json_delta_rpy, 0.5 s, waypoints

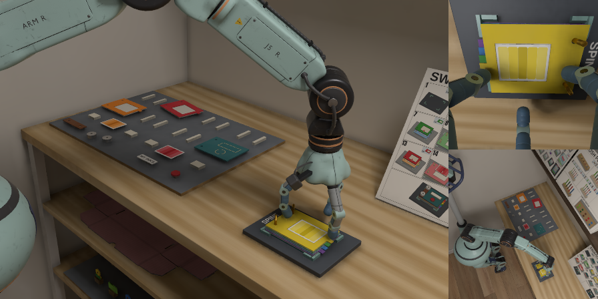R 445 -447 43, 5 -2 -100, 48 88 1, 78, tips 0 -53 146, 52 29 145, -24 14 147. Base. Camera -264 -878 580, 64 62 -44, 70 -71 2

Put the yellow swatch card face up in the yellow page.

{"arm": {"position": {"x": 0.0, "y": 0.0, "z": 0.1}, "grip": 0.44, "thumb": {"thumb_x": 0.0, "thumb_y": 4.2, "thumb_z": 0.1}, "index": {"index_x": -18.4, "index_y": -8.6, "index_z": 1.5}, "middle": {"middle_x": 0.1, "middle_y": -0.3, "middle_z": 0.0}}}
